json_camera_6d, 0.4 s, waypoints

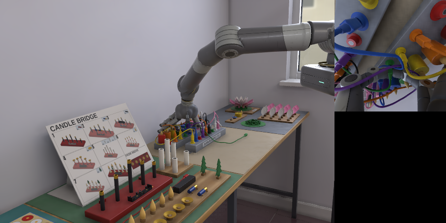R 93 103 1768, -2 82 57, -100 -5 2, 5, tips 0 -15 157, 30 130 152, 0 13 159, -30 123 158. Base. Camera 570, -4 -97 -23
{"arm": {"position": [0.093, 0.103, 1.768], "rotation": [-0.046, 0.571, -0.820, -0.999, -0.046, 0.024], "gripper": 0.005, "thumb": [0.000, -0.015, 0.157], "index": [0.030, 0.130, 0.152], "middle": [0.000, 0.013, 0.159], "ring": [-0.030, 0.123, 0.158]}, "base": [0.000, 0.000, 0.000]}

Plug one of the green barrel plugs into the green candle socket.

{"arm": {"position": [0.093, 0.104, 1.769], "rotation": [-0.043, 0.568, -0.822, -0.999, -0.020, 0.039], "gripper": 0.018, "thumb": [0.000, -0.025, 0.158], "index": [0.030, 0.125, 0.157], "middle": [0.000, 0.023, 0.160], "ring": [-0.030, 0.126, 0.155]}, "base": [0.000, 0.000, 0.000]}
